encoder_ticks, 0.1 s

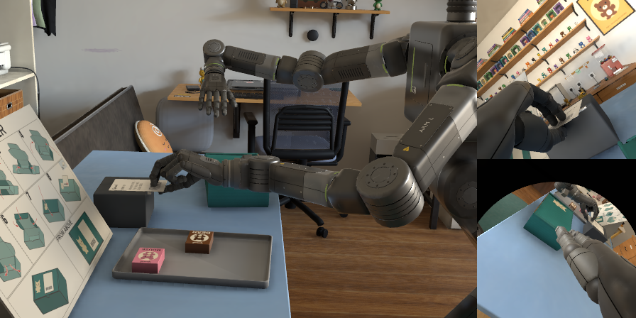R joints 71 31 -28 33 83 -109 -95, 559 -351 977, -1 16 -99, -8 98 16, 30, tips 56 103 74, 26 144 97, 5 153 102, -17 145 97, -40 123 85. L joints 43 33 -63 88 -41 -49 96, 651 151 935, 79 3 -61, -61 -3 -79, 7, tips 15 -39 125, 24 -61 126, 6 -62 125, -10 -40 66, -22 -39 60. Torso joints 325. Base. Camera 456 1342 1341, 2 -96 -27, -100 -3 3
2861,2397,1732,2426,2988,808,966,30,56,103,74,26,144,97,5,153,102,-17,145,97,-40,123,85,2540,2424,1336,3051,1584,1487,3142,7,15,-39,125,24,-61,126,6,-62,125,-10,-40,66,-22,-39,60,325,0,0,2048

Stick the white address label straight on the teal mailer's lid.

2862,2397,1732,2425,2988,809,965,30,56,103,74,26,144,97,5,153,102,-18,144,97,-40,123,85,2540,2424,1336,3051,1584,1487,3142,3,15,-41,124,24,-58,126,6,-61,125,-10,-40,66,-22,-39,60,325,0,0,2048
